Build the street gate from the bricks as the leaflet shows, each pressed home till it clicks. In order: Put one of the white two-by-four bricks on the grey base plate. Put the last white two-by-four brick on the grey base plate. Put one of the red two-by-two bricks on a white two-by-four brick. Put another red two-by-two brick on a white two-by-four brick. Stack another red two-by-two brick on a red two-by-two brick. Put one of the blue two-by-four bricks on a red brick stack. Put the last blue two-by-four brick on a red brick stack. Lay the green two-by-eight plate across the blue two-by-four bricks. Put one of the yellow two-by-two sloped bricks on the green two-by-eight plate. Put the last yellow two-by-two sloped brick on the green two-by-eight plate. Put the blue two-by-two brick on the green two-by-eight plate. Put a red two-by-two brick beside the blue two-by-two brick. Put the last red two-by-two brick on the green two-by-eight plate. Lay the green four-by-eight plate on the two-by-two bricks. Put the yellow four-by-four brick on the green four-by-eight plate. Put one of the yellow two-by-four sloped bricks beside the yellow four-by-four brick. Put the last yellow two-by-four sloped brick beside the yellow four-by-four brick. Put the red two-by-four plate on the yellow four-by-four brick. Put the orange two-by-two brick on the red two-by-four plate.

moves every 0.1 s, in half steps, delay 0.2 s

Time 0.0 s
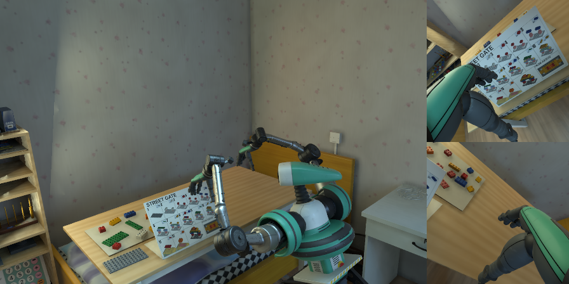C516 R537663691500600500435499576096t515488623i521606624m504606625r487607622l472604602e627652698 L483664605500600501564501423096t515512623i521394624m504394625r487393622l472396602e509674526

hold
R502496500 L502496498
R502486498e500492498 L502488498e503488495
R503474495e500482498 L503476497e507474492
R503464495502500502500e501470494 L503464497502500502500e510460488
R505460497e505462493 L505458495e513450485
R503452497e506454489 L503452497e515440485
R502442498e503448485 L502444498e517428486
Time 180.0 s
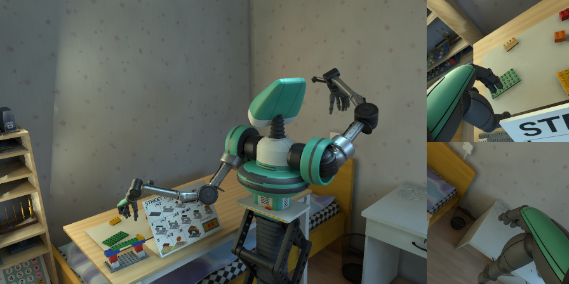C516 R659592701500600500569500572096t515488623i521606624m504606625r487607622l472604602e661582608 L386699641502600504583501444044t515482624i524424625m507423625r490459566l479461559e486670621

L562504599500466502500e557562553
L581510589500466502500e572564550
L591512584498468500500e576554543
L594514580498468500500e577546541
L594514578498468500500e576538543
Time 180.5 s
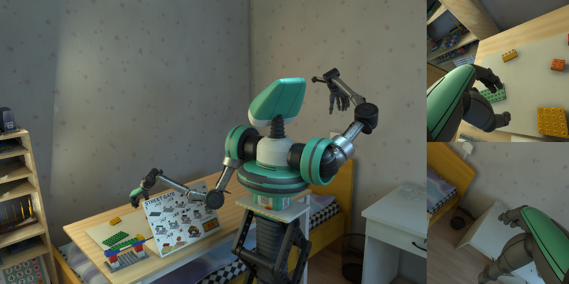C516 R660592701500600500569500572096t515488623i521606624m504606625r487607622l472604602e661582608 L402701666500600503595501469044t515482624i524424625m507423625r490459566l479461559e499684633

L592516578498468500500
L592516580499468498500
L592516580500468498500e575520565
L592516578500468498500e585514582
L592516578498468500500e593506592
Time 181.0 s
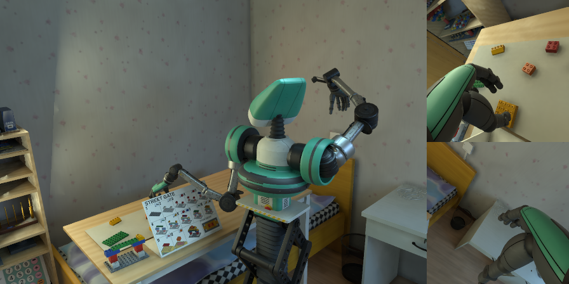C516 R660592701500600500569500572096t515488623i521606624m504606625r487607622l472604602e661582608 L422704684499600503600501493044t515482624i524424625m507423625r490459566l479461559e517691646

L592514578496468499500e598494598
L585518584496468499500e582486588
L571520591499468498500
L536528597498468500500
L491534599498468500500
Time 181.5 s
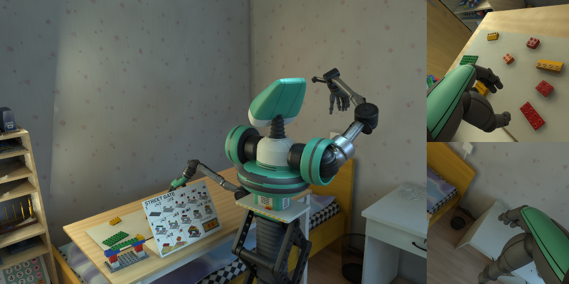C516 R660592701500600500569500572096t515488623i521606624m504606625r487607622l472604602e661582608 L443709706499600502598501521044t515482624i524424625m507423625r490459566l479461559e537690668

L450540595498468500500
L424540587498468500500e409468579
L416536576498470500500e397460570
L416532568498472500500
L429526555500476500500
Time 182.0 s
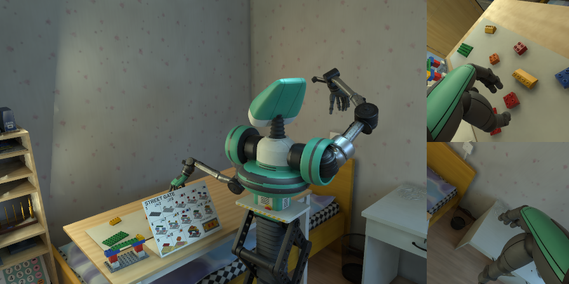C516 R660592701500600500569500572096t515488623i521606624m504606625r487607622l472604602e661582608 L431718728499600500589501547044t515482624i524424625m507423625r490459566l479461559e522683687

L444522544502480500500
L465514527502488500500
L483506512
hold
hold
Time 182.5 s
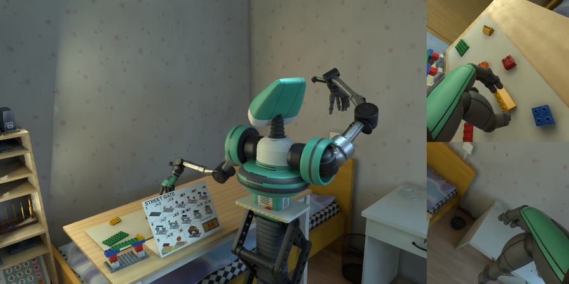C516 R660592701500600500569500572096t515488623i521606624m504606625r487607622l472604602e661582608 L419723737500600500581500559044t515482624i524424625m507423625r490459566l479461559e506672696

L500498498500500500500
L500500500
B505501500
B513502500
B523503500
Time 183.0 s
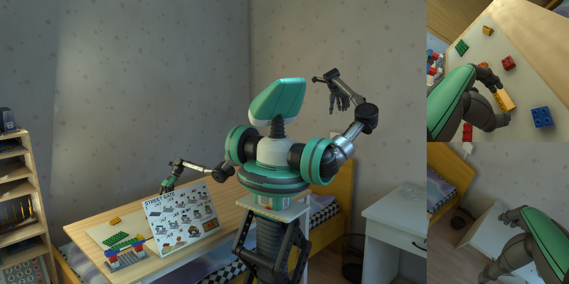C516 R660591701500600500569499572096t515488623i521606624m504606625r487607622l472604602e661582608 L419723738500600500581500559044t515482624i524424625m507423625r490459566l479461559e506672696

B531504500
B537504499
B540505499
B540505499
B538505500
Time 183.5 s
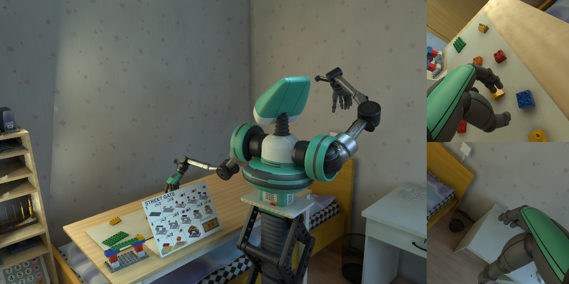C516 R671592715500600500569500572096t515488623i521606624m504606625r487607622l472604602e670582620 L430723752500600500581500559044t515482624i524424625m507423625r490459566l479461559e515672709

B532504500
B525503500
B515502500
hold
hold
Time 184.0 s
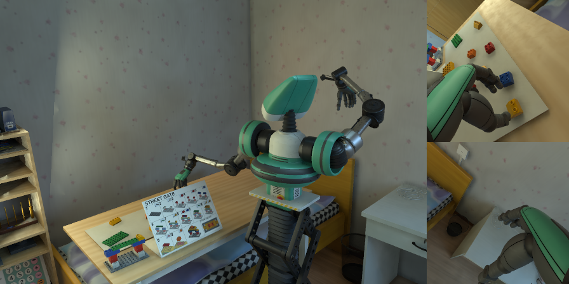C516 R679592726500600500569500572096t515488623i521606624m504606625r487607622l472604602e679582632 L438723763500600499581501559044t515482624i524424625m507423625r490459566l479461559e524672721

hold
hold
hold
hold
hold
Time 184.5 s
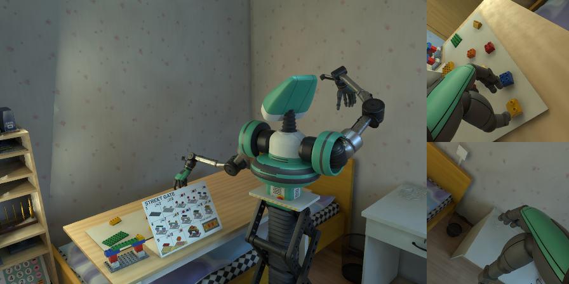C516 R678591724500600500569499572096t515488623i521606624m504606625r487607622l472604602e679582632 L437723762500600500581500559044t515482624i524424625m507423625r490459566l479461559e524672721

hold
hold
L500518498
L502538500500502500500
L504552501
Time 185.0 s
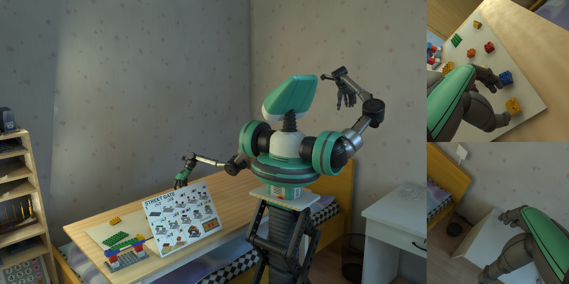C516 R678591725500600500569500572096t515488623i521606624m504606625r487607622l472604602e679582632 L438725762500600500581500558044t515482624i524424625m507423625r490459566l479461559e524672721

L502552500
L502544499
L500532500
L500516500502502500500
hold
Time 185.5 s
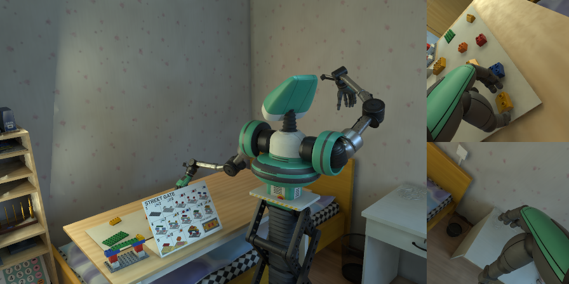C516 R678592725500600500569500572096t515488623i521606624m504606625r487607622l472604602e679582632 L438736762500600500582500558044t515482624i524424625m507423625r490459566l479461559e522672719

hold
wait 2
Lt500495500i500505500m500505500
Lt500489500i500510500m500511500
Lt500489500i500511500m500511500
Lt500494499i499502500m499502499r500500499
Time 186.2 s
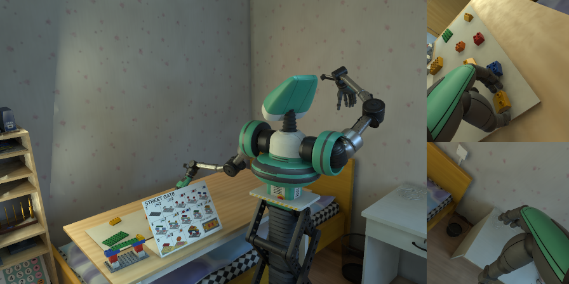C516 R678592725500600500569500572096t515488623i521606624m504606625r487607622l472604602e679582632 L438736762500600501582500557039t515480624i524426625m507426625r490459566l479461559e522673719

Lt501484495i499505498m499505497r500500497l500500498
Lt503473490i498511496m499511495l501500497
Lt503473490i498514496m500513495r500500497
Li498516496m500515495r500500497l501499497
Lt502475491r500500497
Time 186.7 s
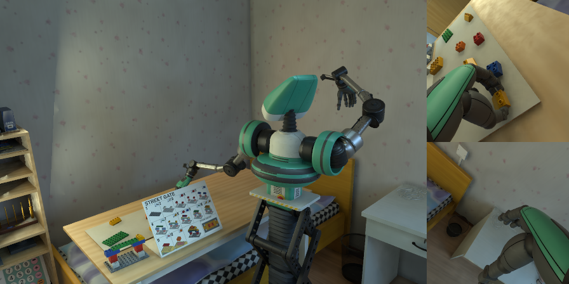C516 R678592725500600500569500572096t515488623i521606624m504606625r487607622l472604602e679582632 L438736762500600501582500557026t516472623i523431625m506431624r490459563l479461557e522673719

Lr500500497l500500498
Lt502474491i499515496m499514495r500500497l500500498
hold
L500490500t502473490r500499497l500499498
L500480500
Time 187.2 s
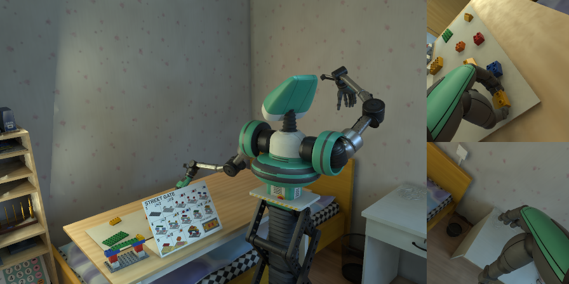C516 R678592725500600500569500572096t515488623i521606624m504606625r487607622l472604602e679582632 L438736762500600501582500557026t515472624i524432625m506432625r490459559l479460554e522673719

L500468500
L501462496i498514496r499499499l500499499
L500456482500510500500
L501452461498522500500
L498452432500532498500
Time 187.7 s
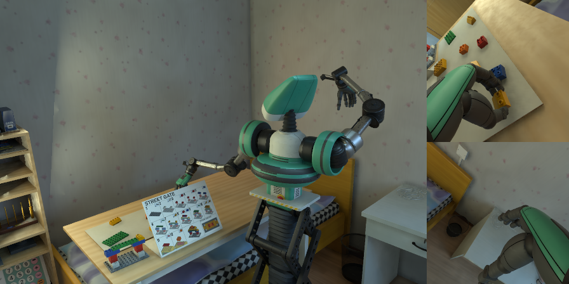C516 R678592725500600500569500572096t515488623i521606624m504606625r487607622l472604602e679582632 L438730762500600501582500557026t515472624i524432625m506432625r490458557l478459552e525674718

L498452407500536498500
L497456390500538500500
L498456388500540500500
L495458390500540500500
L493458391500540500500
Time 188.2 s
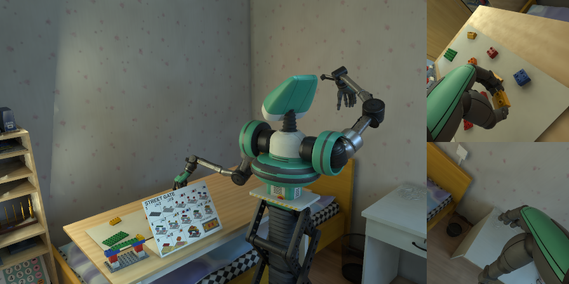C516 R678592725500600500569500572096t515488623i521606624m504606625r487607622l472604602e679582632 L439718742500600500595500531026t515472624i523432625m506432625r490458557l478458551e536686703

L489458392500540500500
L482456395500540500500
L466454399500540500500
L452454406500542498500
L438456413500542498500
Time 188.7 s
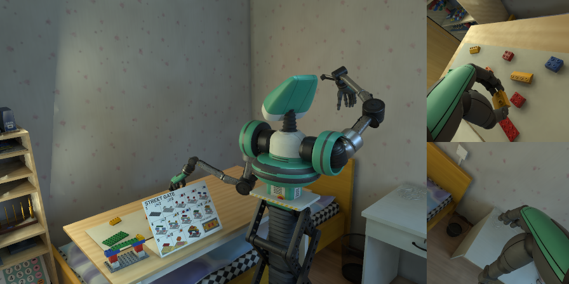C516 R678592725500600500569500572096t515488623i521606624m504606625r487607622l472604602e679582632 L437707715500600500600500498026t515472624i523432625m506432625r490458557l478458551e535691687

L431456420500540498500
L423456424500540500500
L421454428500540500500
L420454430500540500500e406448430
L420454430500540500500e411436417
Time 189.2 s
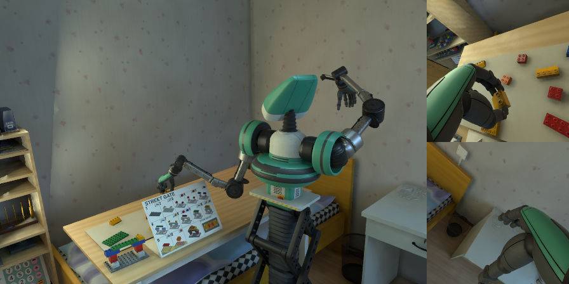C516 R678592725500600500569500572096t515488623i521606624m504606625r487607622l472604602e679582632 L419695692501600500592499460026t515472624i523431625m506432625r490458557l478458551e515685673

L426458431502536500500e420428413
L432462439502532500500e432424422
L448470451502526500500e449432438
L461478464500518502500e464448463
L480488481500510502500
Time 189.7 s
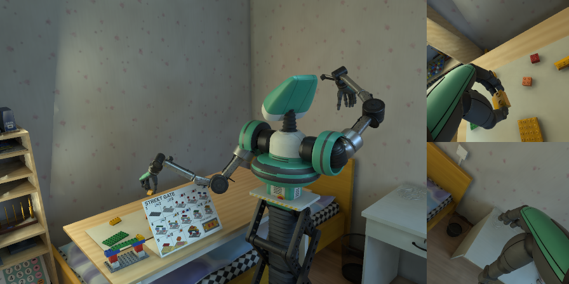C516 R678592725500600500569500572096t515488623i521606624m504606625r487607622l472604602e679582632 L403684675501600500576499435026t515472624i523432625m506432625r490458557l478458551e496667653

hold
hold
hold
hold
L500500500
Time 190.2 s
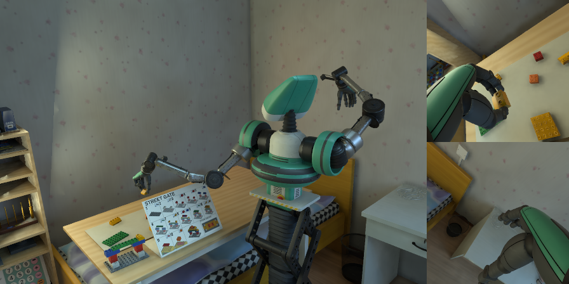C516 R678592725500600500569500572096t515488623i521606624m504606625r487607622l472604602e679582632 L400683673500600499573499432026t515472624i523432625m506432625r490458557l478458551e494664651

hold
B493499500
B482497500
B467495500
L492504490502500499500 B454494501
L491504487t501474491r500499499 B443492501
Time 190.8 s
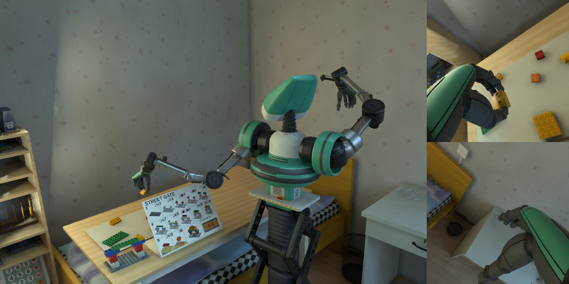C516 R675593720500600499569501572096t515488623i521606624m504606625r487607622l472604602e676582627 L396682668500600499573499432026t515472624i523432625m506432625r490458557l478458551e491664646

B436491501
B433490500
B433491501
B436491501
B442492501
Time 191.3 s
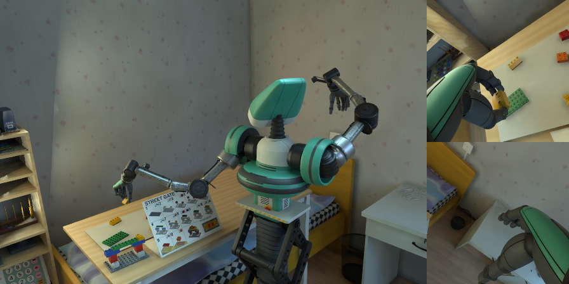C516 R654591692500600500569499572096t515488623i521606624m504606625r487607622l472604602e657582602 L376683639501600500573500432026t514473624i523432625m506432625r490457556l478458551e472664621

B450493500
B462494500
B475496500
B489498500
Lt503473490
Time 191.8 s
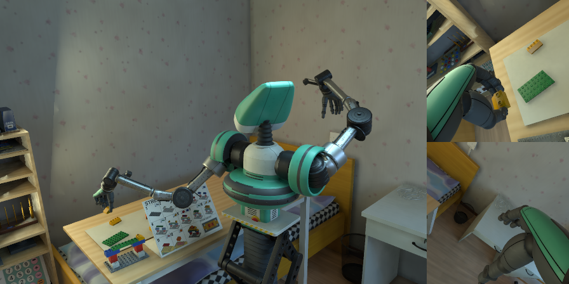C516 R641591674501600501569499572096t515488623i521606624m504606625r487607622l472604602e643582583 L363683622501600500573500432026t514473624i523432625m506432625r490457556l478458551e458664602

hold
hold
hold
hold
hold
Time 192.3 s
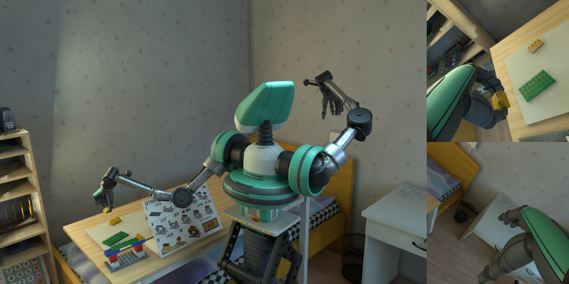C516 R642592676500600500569500572096t515488623i521606624m504606625r487607622l472604602e643582583 L364683623500600500573499432026t514472624i523432625m506432625r490457556l478458551e458664601

hold
hold
hold
hold
L502512484500502500500t504473490i498515495
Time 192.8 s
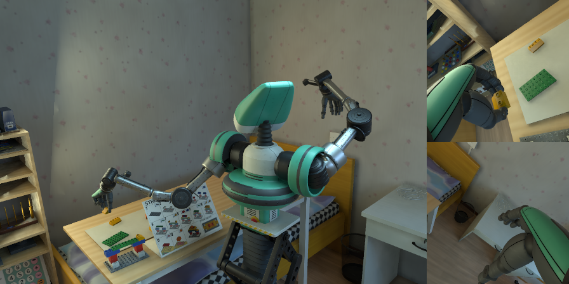C516 R642592676500600500569500572096t515488623i521606624m504606625r487607622l472604602e643582583 L364683623500600500573499432026t514472624i523432625m506432625r490457556l478458551e458664601

L504526466500506500500
L507544444500510500500
L508552434502514500500
L509560420502516500500
L510564418500518500500
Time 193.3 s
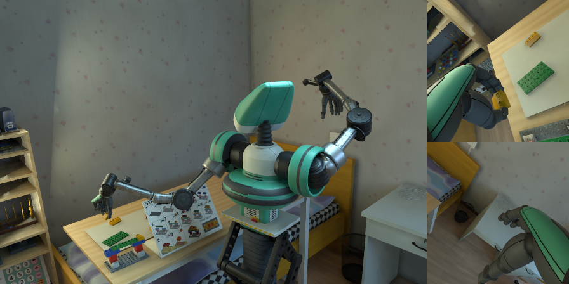C516 R642592676500600500569500572096t515488623i521606624m504606625r487607622l472604602e643582583 L366692612500600500568500427026t515473624i523432625m506432625r490457556l478458551e460665598

L511562420500516500500
L509556430500514500500e503480470
L508544442500510502500
L506532458500508502500
L503518478
